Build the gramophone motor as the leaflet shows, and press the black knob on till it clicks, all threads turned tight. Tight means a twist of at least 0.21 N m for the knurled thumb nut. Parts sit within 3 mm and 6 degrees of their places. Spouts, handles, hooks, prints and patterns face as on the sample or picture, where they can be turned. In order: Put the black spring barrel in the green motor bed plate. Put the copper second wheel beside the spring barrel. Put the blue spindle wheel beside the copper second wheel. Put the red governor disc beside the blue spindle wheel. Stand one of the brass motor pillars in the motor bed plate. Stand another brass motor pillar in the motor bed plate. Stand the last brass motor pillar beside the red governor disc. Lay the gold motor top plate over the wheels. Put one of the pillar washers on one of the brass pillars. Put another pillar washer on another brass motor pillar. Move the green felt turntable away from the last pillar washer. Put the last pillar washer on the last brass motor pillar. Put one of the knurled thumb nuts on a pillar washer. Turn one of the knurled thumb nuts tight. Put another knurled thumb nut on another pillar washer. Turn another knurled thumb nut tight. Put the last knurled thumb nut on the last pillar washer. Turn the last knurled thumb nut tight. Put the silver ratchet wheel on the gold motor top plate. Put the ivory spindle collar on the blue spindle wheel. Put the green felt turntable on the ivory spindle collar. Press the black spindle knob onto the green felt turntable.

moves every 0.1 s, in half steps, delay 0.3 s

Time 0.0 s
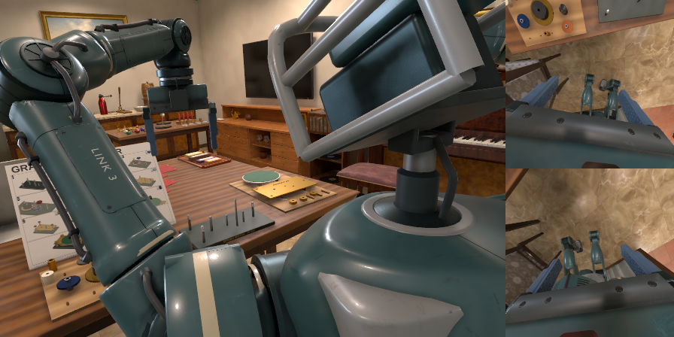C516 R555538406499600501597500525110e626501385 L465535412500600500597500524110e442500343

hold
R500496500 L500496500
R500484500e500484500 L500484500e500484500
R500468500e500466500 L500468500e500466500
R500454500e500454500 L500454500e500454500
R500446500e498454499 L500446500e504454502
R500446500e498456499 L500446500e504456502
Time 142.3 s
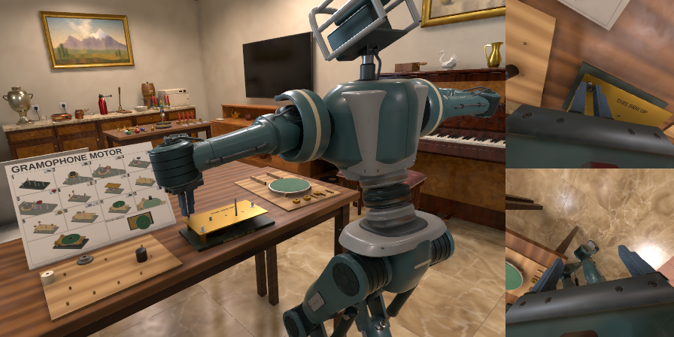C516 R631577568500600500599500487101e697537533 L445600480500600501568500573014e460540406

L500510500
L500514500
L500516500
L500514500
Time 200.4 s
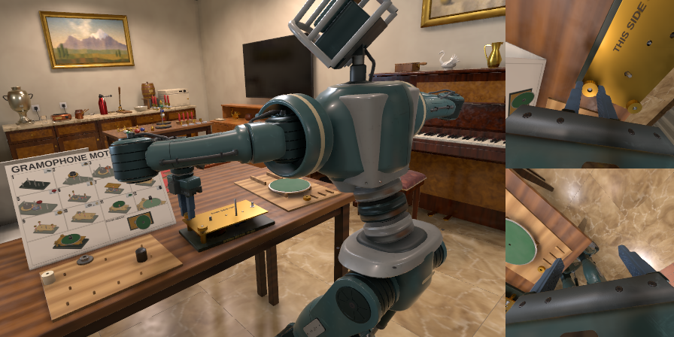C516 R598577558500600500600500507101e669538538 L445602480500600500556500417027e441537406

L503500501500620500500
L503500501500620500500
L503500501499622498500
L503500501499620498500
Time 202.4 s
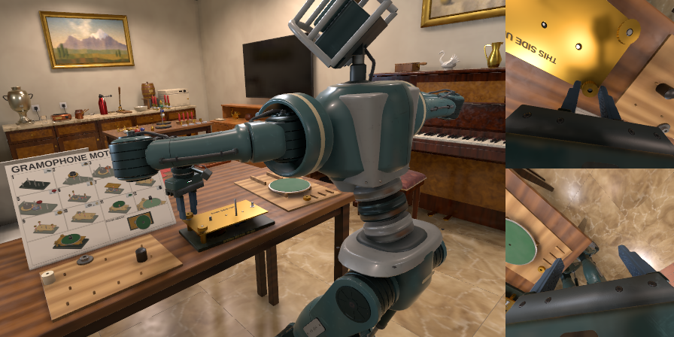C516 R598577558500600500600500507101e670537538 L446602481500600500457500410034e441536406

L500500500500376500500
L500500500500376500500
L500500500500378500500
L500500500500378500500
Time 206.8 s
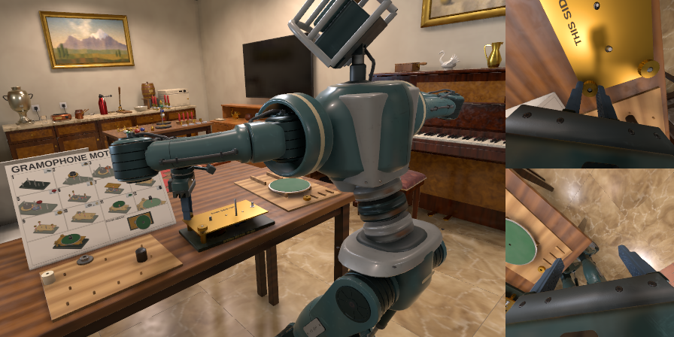C516 R598577558500600500600500507101e670537538 L445602481500600500477500403025e441537406

L502500499500618500500
L502500499500598500500
L502500499500574500500
L502500499500540500500
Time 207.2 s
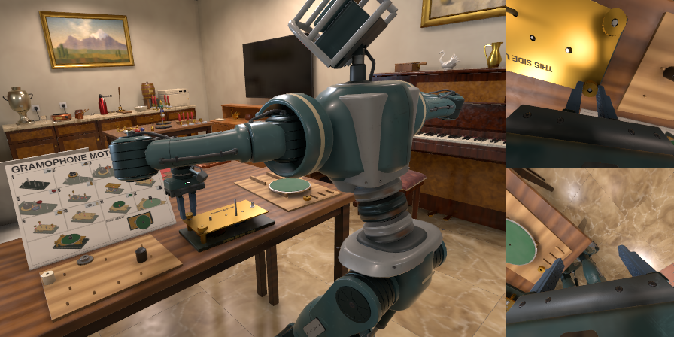C516 R598577558500600500600500507101e670537538 L445602481500600500411500455025e441536406

hold
L502500499500502500500
hold
L502500499500496500510
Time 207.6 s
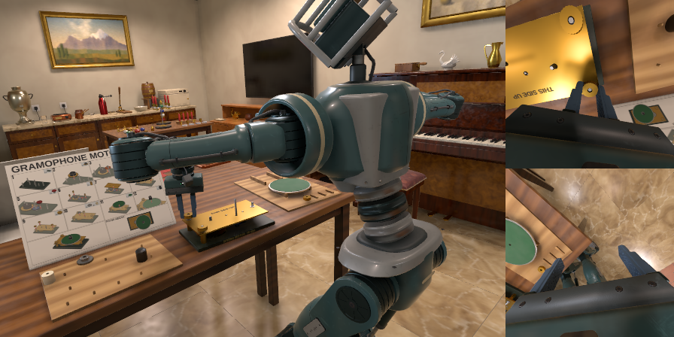C516 R598577558500600500600500507101e670537538 L445602481500600500401500488025e441537406

L502500499500474500508
L500500500500446500500
L498500501500414500500e499494498
L500500500500390500500
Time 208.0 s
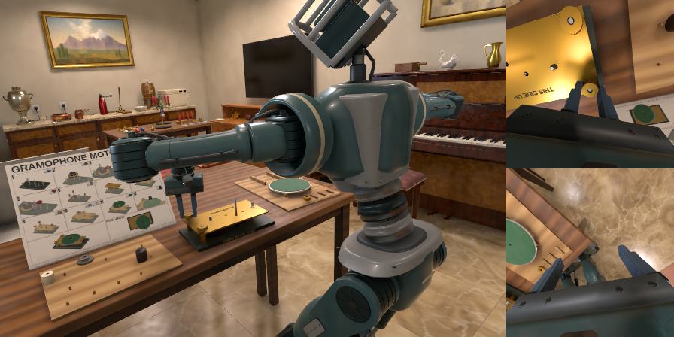C516 R598577558500600500600500507101e669537538 L446602481500600500402500482033e441537406

L500500500500380500500
L500500500500376500500
L500500500500376500500
L500500500500378500500e500500500
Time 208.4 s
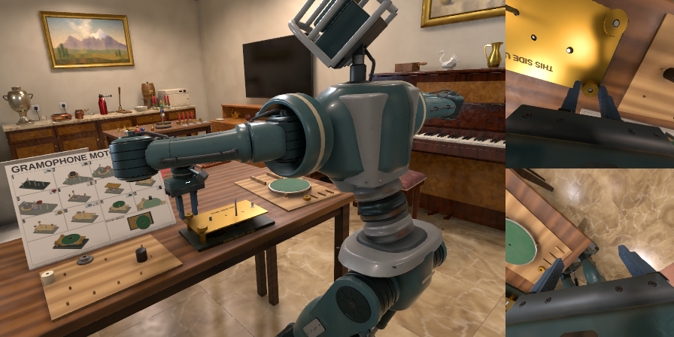C516 R598577558500600500600500507101e669537538 L446602481500600500438500421033e441537406

L499500498500376500500
L500500500500376500500
L500500500500376500500e499496498
L500500500500378500500
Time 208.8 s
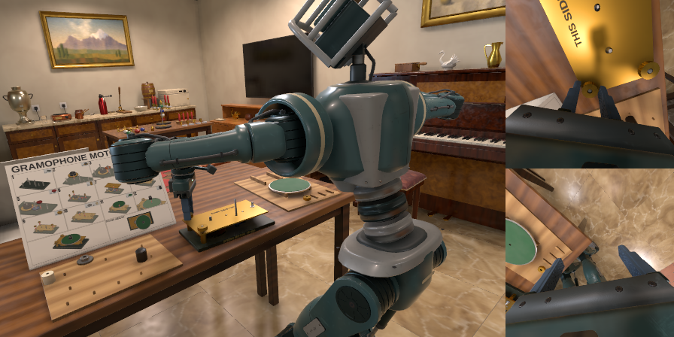C516 R598577558500600500600500507101e670537538 L445602481500600500522500402033e441537406

L500500500500378500500
L500500500500376500500
L500500500500376500500
L500500500500376500500e499496498
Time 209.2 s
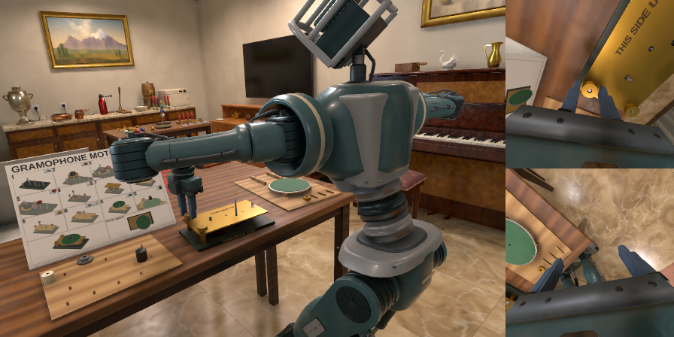C516 R598577558500600500600500507101e670537538 L446602481500600500590500456033e441537406

L500500500502376499500
L500500500502376499500
L500500500499376498500
L500500500500376500500
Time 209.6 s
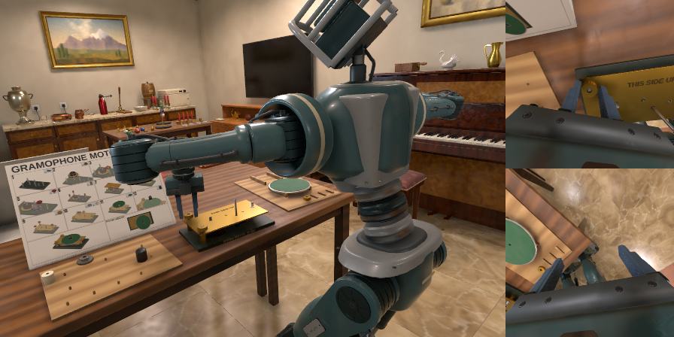C516 R598577558500600500600500507101e669538538 L445602481500600500591500542033e441537406

L500500500500376500500e500500500
L500500500500376500500
L500500500500376500500
L500500500500378500500e500500500
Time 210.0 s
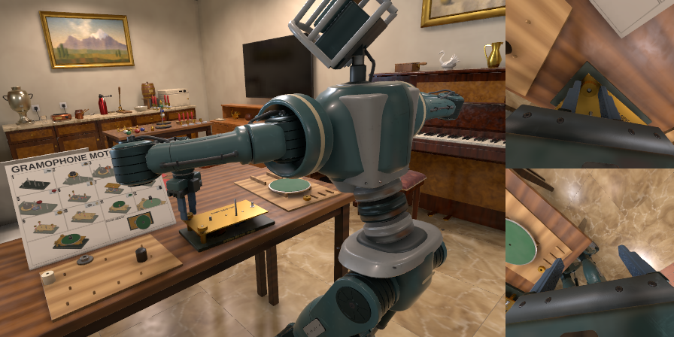C516 R598577558500600500600500507101e669538538 L446602481500600500525500597033e441538406

L500500500500376500500
L500500500500380500500
L500502500500402500500
L500500500500430500489
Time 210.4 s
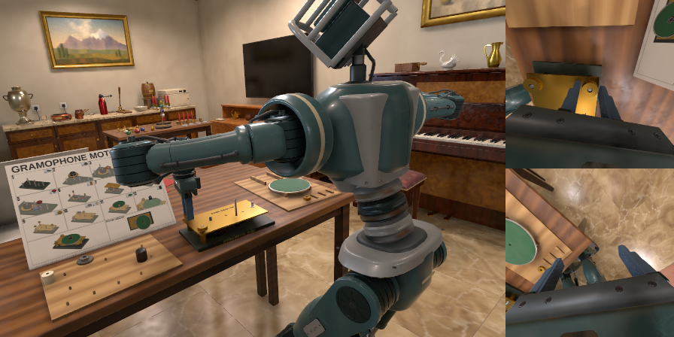C516 R598577558500600500600500507101e670537538 L445602481500600500440500580033e441538406

L500500500500484500500
L500500500500538500500e499492498
L500500500500582500500
L500500500500610500500
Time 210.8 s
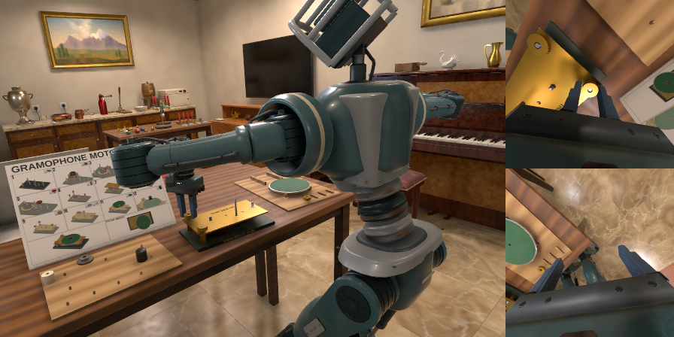C516 R598577558500600500600500507101e670537538 L445602481500600500410500543027e441539406

L500500500500620500494
L500500500500622500500
L500500500500624500500e499492498
L500500500500624500500
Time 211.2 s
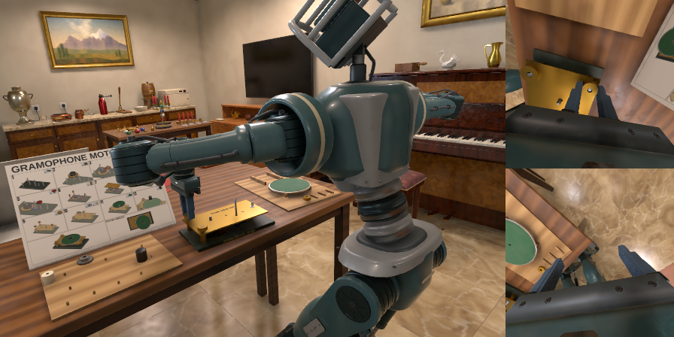C516 R598577558500600500600500507101e670537538 L445602481500600500459500591027e441539406

L500500500500624500500
L500500500500624500500
L501500502500624500500
L501500502500622500500e499494503
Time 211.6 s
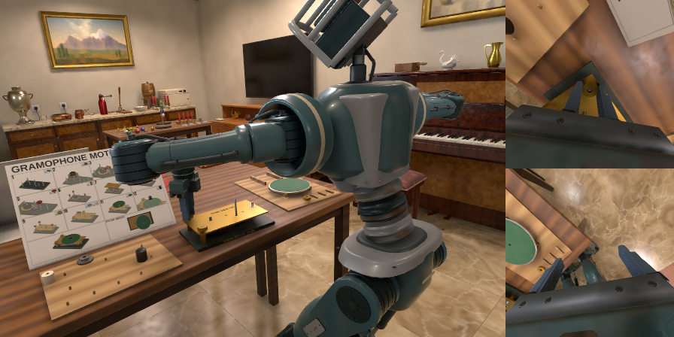C516 R598577558500600500600500507101e669538538 L445602480500600500545500589027e441538406

L501500502500624500500
L501500502500624500500
L501500502500626500500
L501500502500626500500
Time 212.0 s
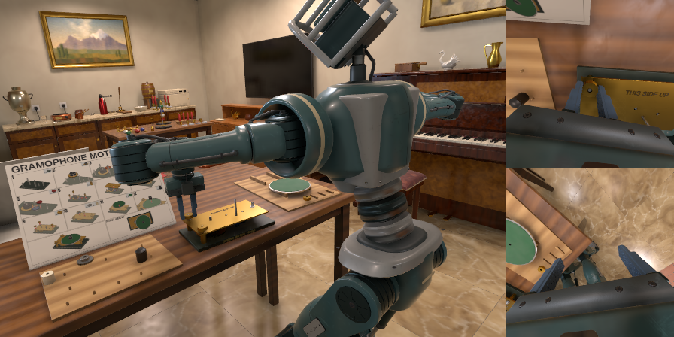C516 R598577558500600500600500507101e669538538 L445602480500600500598500521027e441537406

L501500502500624500500e499492503
L501500502500624500500
L501500502500624500500
L503500501500624500500
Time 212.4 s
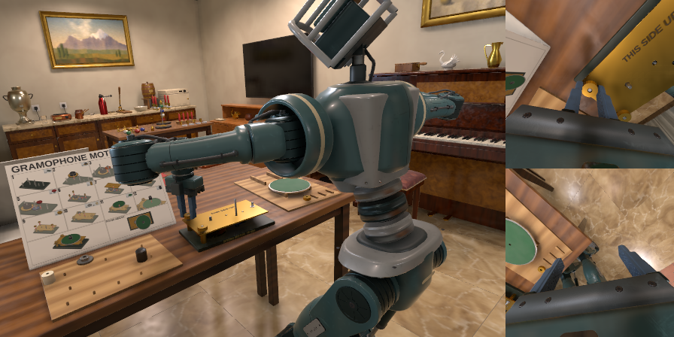C516 R598577558500600500600500507101e669537538 L445602480500600500578500437027e441537406

L503500501500626500500
L503500501500624500500e499494503
L503500501500622500500
L503500501500624500500
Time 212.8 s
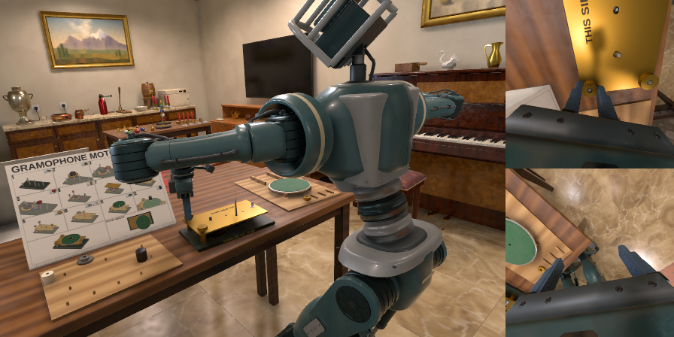C516 R598577558500600500600500507101e670537538 L445603481500600500499500400027e441537406

L503500501499626498500
L502500499500620500500
L502500499500600500500
L502500499500574500500e500496504
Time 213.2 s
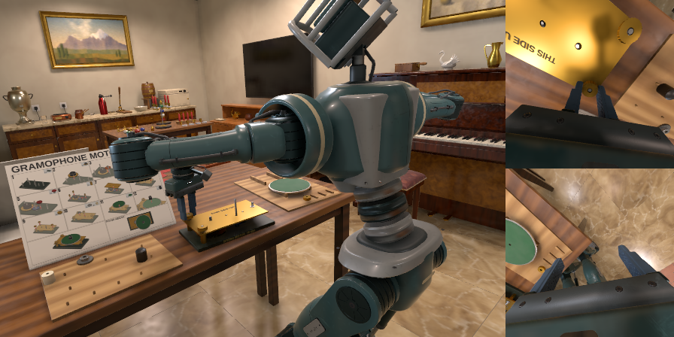C516 R598577558500600500600500507101e669538538 L445603481500600500422500437027e441537406

L502500499500540500500
hold
hold
hold
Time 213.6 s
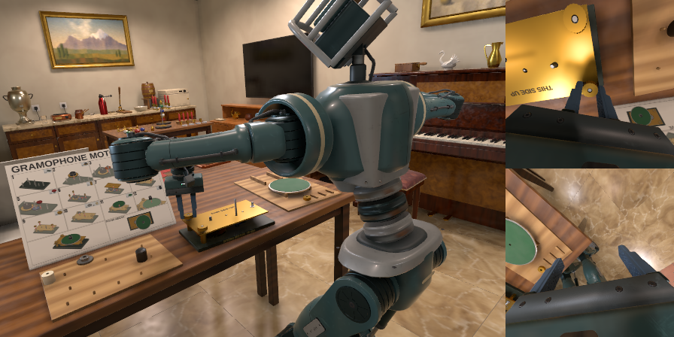C516 R598577558500600500600500507101e670537538 L445603481500600501401500487027e441536406

L502500499497474499510
L502500499497446499507
L500500500500414500500
L498500501500390500500e499496498
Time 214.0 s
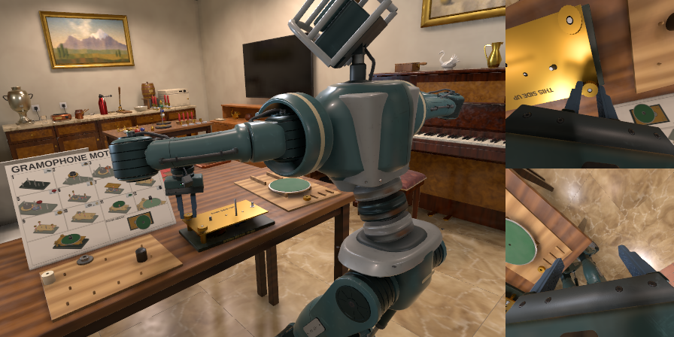C516 R598577558500600500600500507101e670537538 L445603481500600500402500482030e441536406

L500500500500378500500
L500498500500376500500
L500500500500376500500
L500500500500376500500
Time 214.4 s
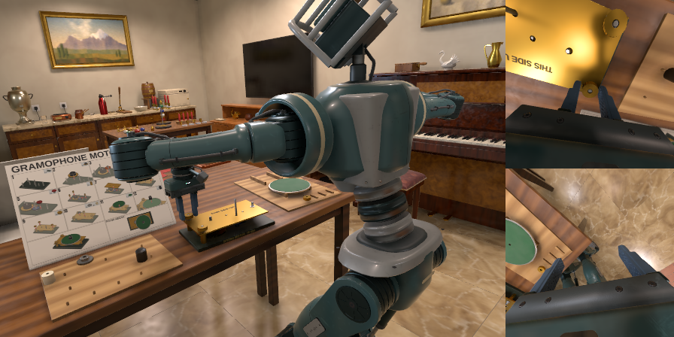C516 R598577558500600500600500507101e670538538 L445603481500600500438500422034e441536406

L500500500500376500500e500500500
L499500498500376500500
L500500500500376500500
L500502500500376500500e500502504
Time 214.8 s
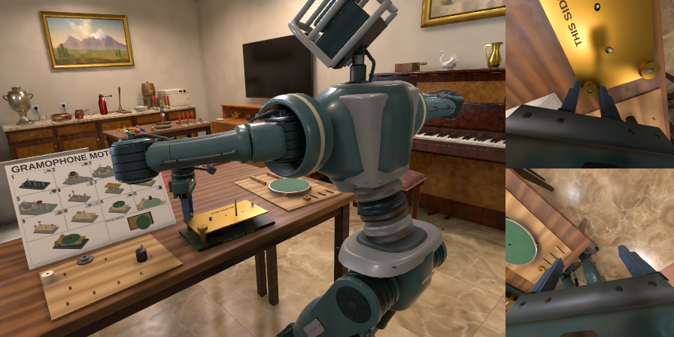C516 R598577558500600500600500507101e669537538 L446603481500600500521500402034e441537406

L500500500500376500500
L500500500500378500500
L500500500500376500500e499496498
L500500500500376500500
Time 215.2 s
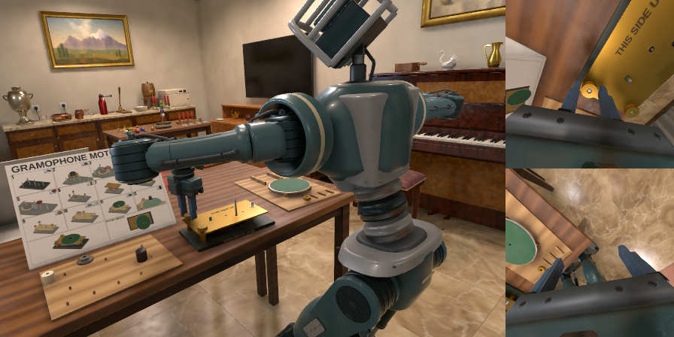C516 R598577558500600500600500507101e670537538 L445603481500600500590500456034e441537406

L500498500500376500500
L500500500500378500500
L500500500500378500500
L500500500502376499500e501502502
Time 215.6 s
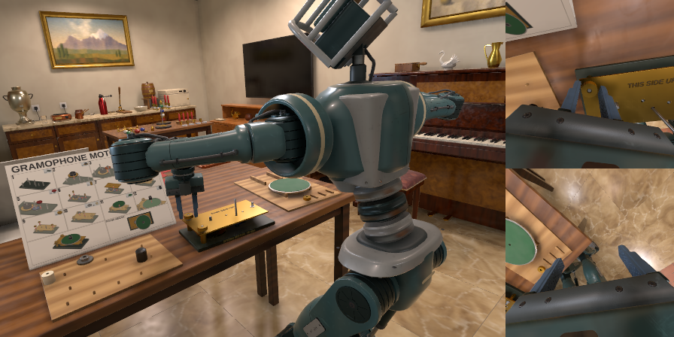C516 R598577558500600500600500507101e670537538 L446602481500600500591500543034e441537406

L500500500502376499500
L500500500500376500500
L500500500500376500500e499496498
L500500500500376500500
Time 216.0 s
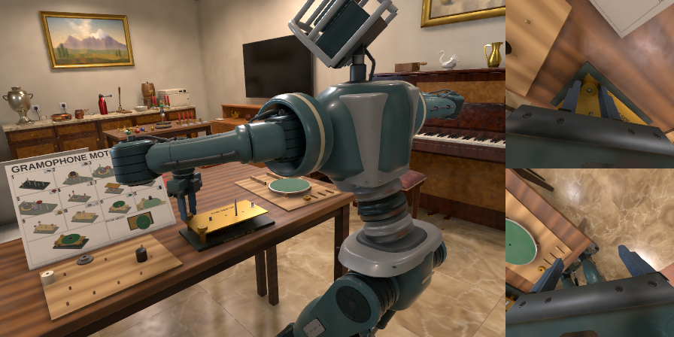C516 R598577558500600500600500507101e670537538 L446602481500600500525500597034e441538406

L500500500500376500500
L500500500500382500500
L500500500500402500500
L500500500500432500489
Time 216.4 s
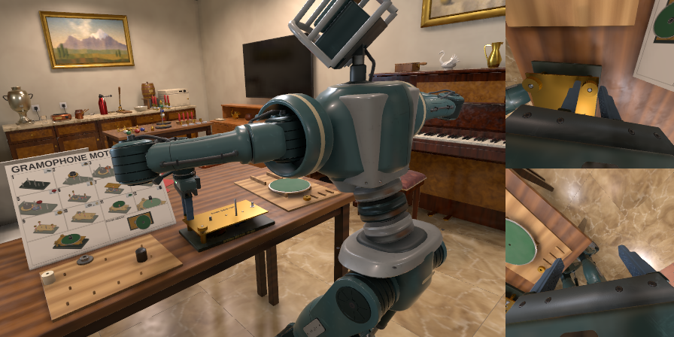C516 R598577558500600500600500507101e669538538 L446602481500600500440500580034e441538406

L500500500500484500500
L500500500500536500500
L500500500500582500500e499490498
L500500500500610500500
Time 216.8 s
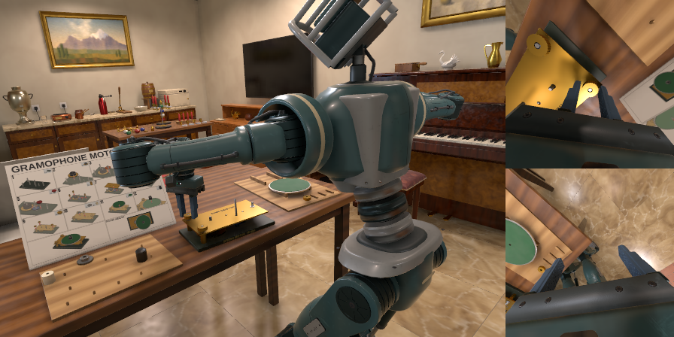C516 R598577558500600500600500507101e669538538 L445602481500600500410500543028e441539406

L500500500500622500493
L500500500500624500504
L500500500500622500500
L500500500500622500500
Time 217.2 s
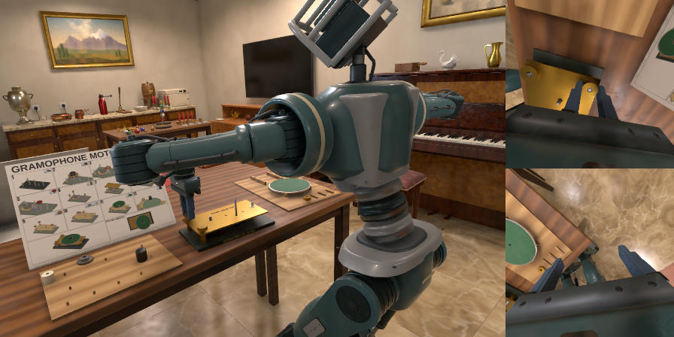C516 R598577558500600500600500507101e669537538 L446602481500600500460500592027e441538406

L500500500500624500500e499492503
L500500500500626500500
L501500502500624500500
L501502502500624500500
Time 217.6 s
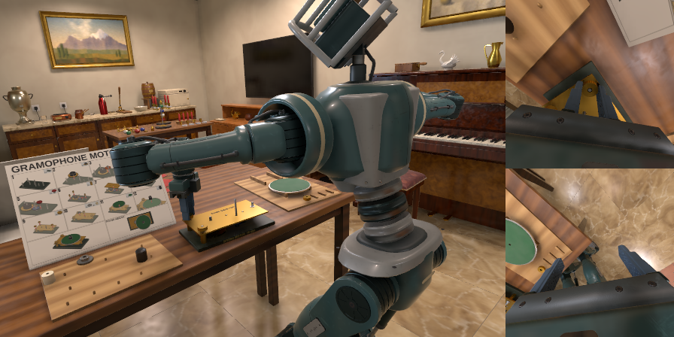C516 R598577558500600500600500507101e669538538 L446603480500600500546500589027e441538406

L501502502500622500500
L501502502500624500500e499494503
L501502502500624500500
L501502502500624500500
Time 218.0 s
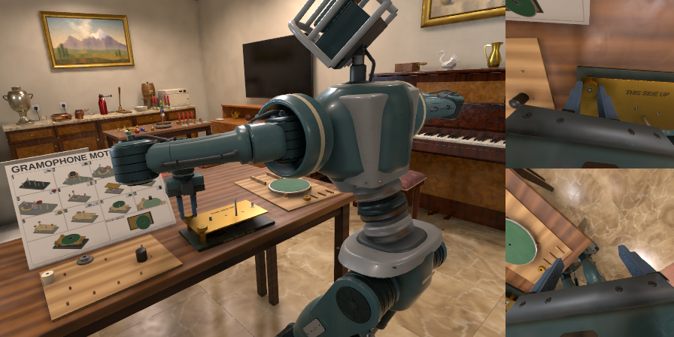C516 R598577558500600500600500507101e669538538 L445603480500600500598500521027e441538406

L501502502500624500500
L501502502500626500500
L501500502500624500500e499494503
L503500501500624500500
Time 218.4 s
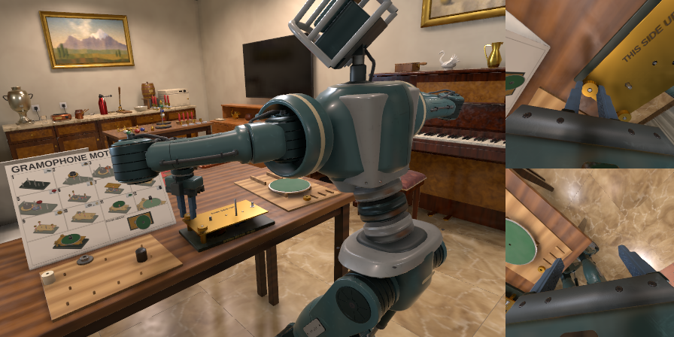C516 R598577558500600500600500507101e669538538 L445603480500600500578500437027e441537406

L503500501500626500500
L503500501500626500500
L503500501500624500500
L503500501500624500500e499494503
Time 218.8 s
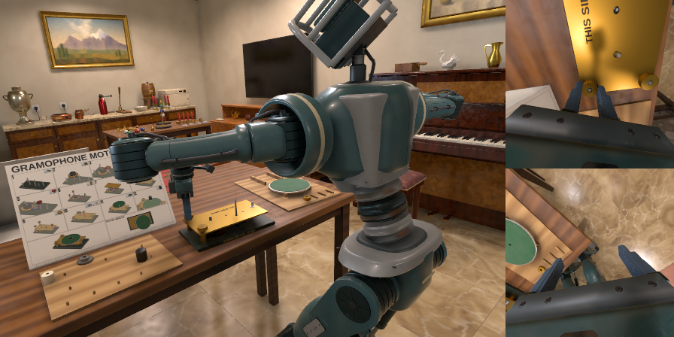C516 R598577558500600500600500507101e669537538 L445603481500600500499500400027e441537406

L503500501500624500500
L502500499500620500500
L502500499500600500500
L502500499500574500500
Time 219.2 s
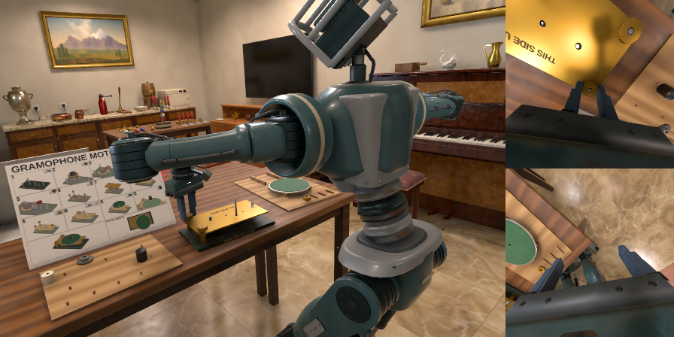C516 R598577558500600500600500507101e669538538 L445603481500600500422500438027e441536406

L502500499500540500500
hold
L502500499500502500500
hold
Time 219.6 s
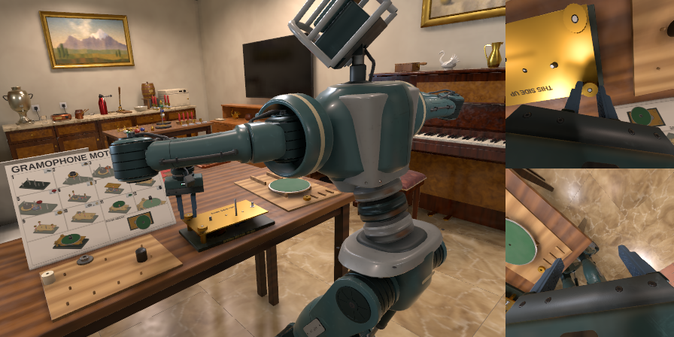C516 R598577558500600500600500507101e669538538 L445603481500600500401500487027e441537406

L502500499500496500510
L502500499500476500507
L500500500500450500500e499492498
L498500501500422500500
L498500501500400500500
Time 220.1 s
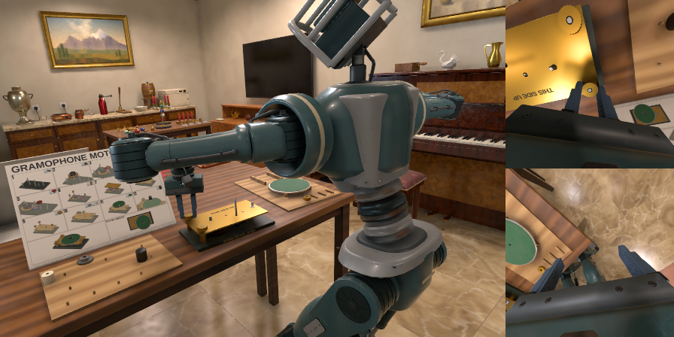C516 R598577558500600500600500507101e669538538 L446603481500600500401500486033e441537406

L500502500500388500500
L499500498500386500500
L500500500500386500500
L500500500500386500500e500500500
